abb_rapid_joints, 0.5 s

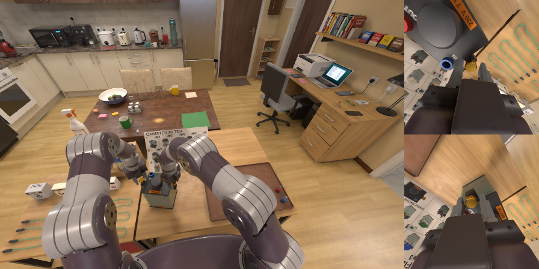R joints -35 40 31 70 0 39 159, 439 81 958, 0 0 -100, -83 56 0, 37. L joints 8 34 32 80 0 34 -160, 482 249 961, -2 0 -100, -47 88 1, 37. Torso joints 807. Base. Camera 25 -10 1687, 71 -10 -69, -14 -99 0
T_ROB_R: MoveAbsJ [-35.4,40.4,30.5,69.8,0.2,39.2,159.1], vmax, fine, tool0;
T_ROB_R: g_MoveTo 37.0;
T_ROB_L: MoveAbsJ [7.9,34.4,32.3,79.8,-0.3,34.4,-159.6], vmax, fine, tool0;
T_ROB_L: g_MoveTo 36.9;
Set_torso [806.7];
Set_base [0.0,0.0,0.0];

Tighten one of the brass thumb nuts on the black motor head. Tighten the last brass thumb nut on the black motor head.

T_ROB_R: MoveAbsJ [-35.4,40.3,30.5,70.0,0.5,39.1,95.8], vmax, fine, tool0;
T_ROB_L: MoveAbsJ [7.8,34.3,32.4,79.9,-0.3,34.0,-96.4], vmax, fine, tool0;
Set_base [0.0,-0.1,0.0];
